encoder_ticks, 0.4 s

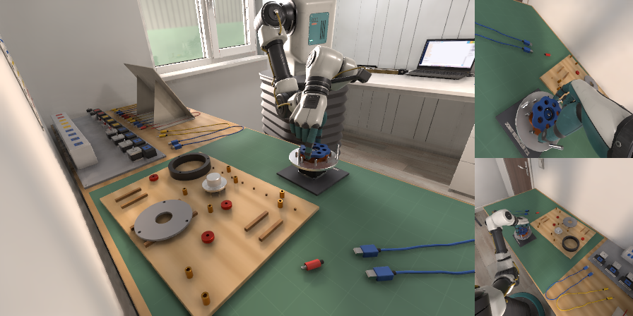R joints 27 0 101 -28 -100 39, 508 -311 87, 0 0 -100, 63 -78 0, 54, tips 15 -6 124, 15 81 125, 7 45 63, -10 43 56, -22 42 51. Torso joints 353. Base. Camera 983 -661 387, -84 26 -48, 34 94 -9
2352,2051,3201,1729,916,2496,54,15,-6,124,15,81,125,7,45,63,-10,43,56,-22,42,51,353,0,0,2048

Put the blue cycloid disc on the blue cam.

2347,2052,3197,1729,922,2502,39,16,8,127,16,67,123,7,45,63,-11,43,55,-21,41,51,353,0,0,2048
